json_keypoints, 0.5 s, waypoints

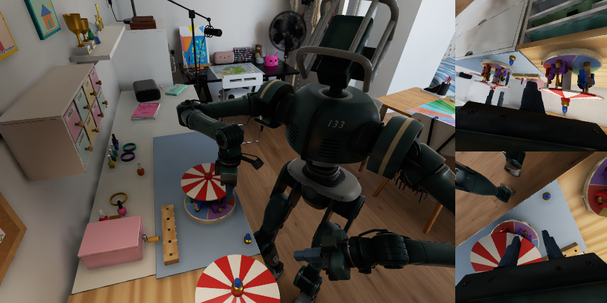R 379 -119 172, 0 0 -100, 76 65 -1, 44. L 397 157 138, 34 -75 -57, 91 40 1, 0. Base. Camera 795 296 744, -57 -58 -58, -71 70 -1
{"right": {"points": [379.4, -118.1, 291.5, 354.5, -139.4, 171.7, 403.3, -97.8, 171.3]}, "left": {"points": [356.6, 247.2, 206.4, 406.1, 161.3, 138.1, 387.8, 153.2, 137.9]}, "base": [0.0, 0.0, 0.000]}

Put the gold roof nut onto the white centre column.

{"right": {"points": [388.5, -31.1, 210.7, 372.8, -60.5, 91.0, 401.9, -3.4, 90.4]}, "left": {"points": [356.6, 247.4, 206.3, 406.1, 161.4, 138.1, 387.8, 153.3, 137.9]}}
